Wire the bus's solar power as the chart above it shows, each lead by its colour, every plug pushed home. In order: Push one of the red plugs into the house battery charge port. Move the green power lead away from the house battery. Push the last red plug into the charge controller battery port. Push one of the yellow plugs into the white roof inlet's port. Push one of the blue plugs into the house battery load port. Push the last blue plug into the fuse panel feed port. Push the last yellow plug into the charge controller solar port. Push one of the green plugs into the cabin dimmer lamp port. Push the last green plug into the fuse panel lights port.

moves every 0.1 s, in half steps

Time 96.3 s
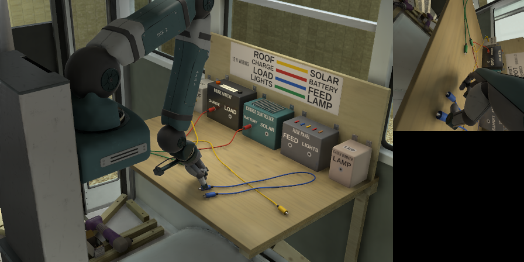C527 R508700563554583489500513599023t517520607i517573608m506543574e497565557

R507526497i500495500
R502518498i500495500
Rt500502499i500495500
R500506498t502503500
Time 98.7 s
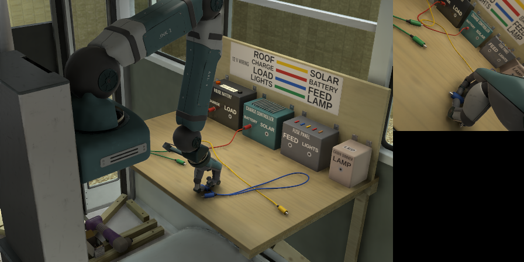C527 R507705562490600499577508564003t518530605i520554607m506543570e502563551

R499502496527552515500t499501500m500500497
R499504496531550515500t500502499i501494497m500500497
R499504496535550512500m500500497
R497504496538548509500m500500497
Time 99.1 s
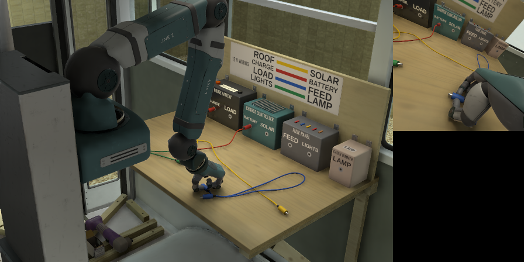C527 R507705563484595527594507532003t517531606i519554607m506544567e505569551

R497504496542542504500m500500497
R497504496543538502500
R498504498540528499500
R498504498533518494500m500501499
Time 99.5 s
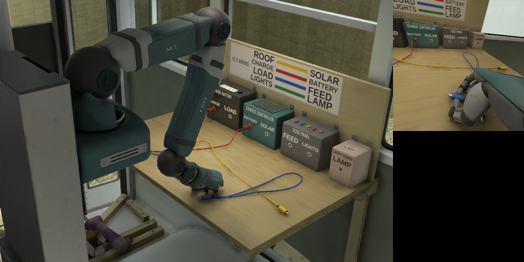C527 R507705564492584554600503509003t517530607i520554607m506544564e507581552

R500504498519510494500
R500504498508504499500
hold
hold
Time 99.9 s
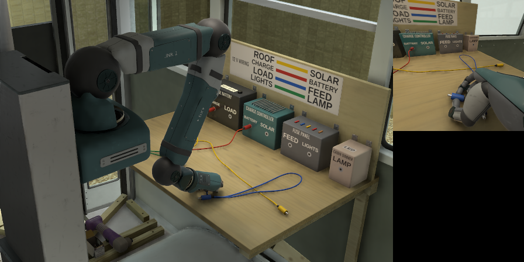C527 R507704564498577564600500502004t517530607i520554607m506545563e508586552

R498504500494496499500t500501499i500497499
R498504500490492500500t499500500i500499500
R498502500492496499500t500498500i500502500
R498502498496498501500t500497501i500502500
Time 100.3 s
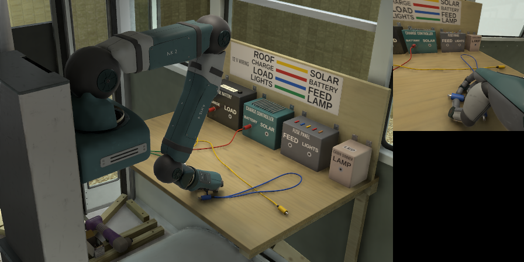C527 R507705564497580560600500506005t517530607i519555608m506545563e507584552

hold
R500502500t499498500
Rt500505500i499500500m500499511
Rt500504500
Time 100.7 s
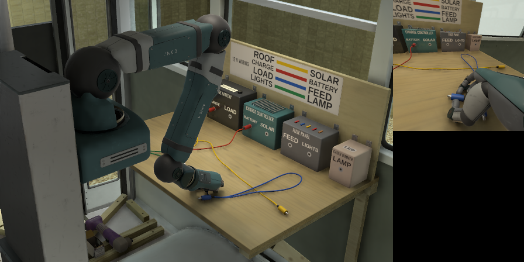C527 R507705564496580560600500506006t518529606i519557608m506544565e507584552

hold
Rt500503498i501494497m500501503
Rt501509495i503487493m500501499
Rt501514492i504483489m500500497
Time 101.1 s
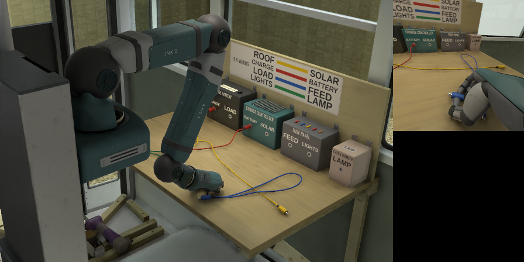C527 R507705563496580560600500506002t518532606i519556608m506543571e508584552

Rm500500497
Rt501516492i504483490m500500497
Rt500512494i503486493m500500497
R500496500t499507496i502490496m500500497
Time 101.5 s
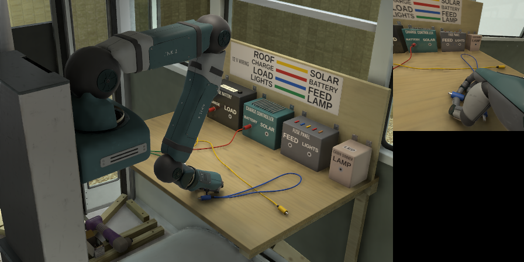C527 R507705564496580560600500506001t519533607i519555607m507544567e507584552

R500490500t499508495i502490495m500500497
R500484502t500507496m500500497
R501478504t500506496i501490495
R501476508500498500500m500501498
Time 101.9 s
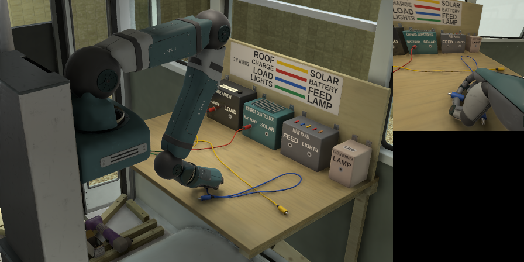C527 R507702564496580560600500506002t518533607i519556608m507544564e507581552

R502476510
R501482508
R501488506
hold
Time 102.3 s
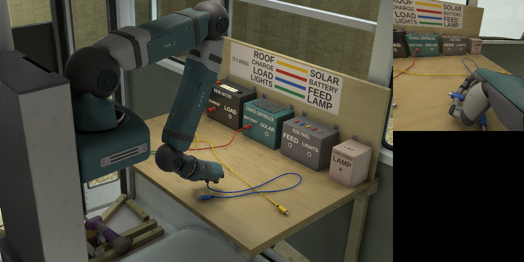C527 R507698566496580560600500507002t518533607i518556609m507545563e506576552

hold
hold
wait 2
R502492524503500506500
R507486548506502513500
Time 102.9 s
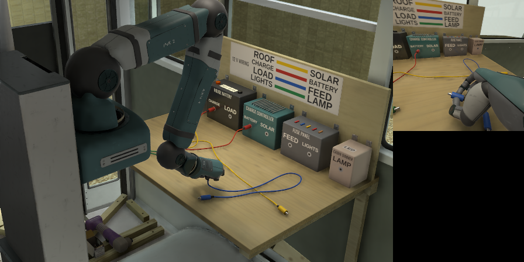C527 R508696569493579561600503507002t518533607i518556609m507545563e505574553

R507482570508506521500
R508482586509510529500
R507482592511516537500t499508495i502489493
R505484595510522541500t500510494i503487492
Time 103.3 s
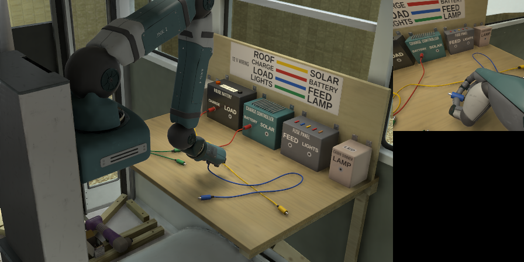C527 R509693588482571568597526498002t518533607i518556608m507545563e497564557

R503488595508526541500t500511493i503486491
R503490591507528539500t500513492i503484490
R504492587505532540500t501515491i504483489
R506494584503534538500i504483488
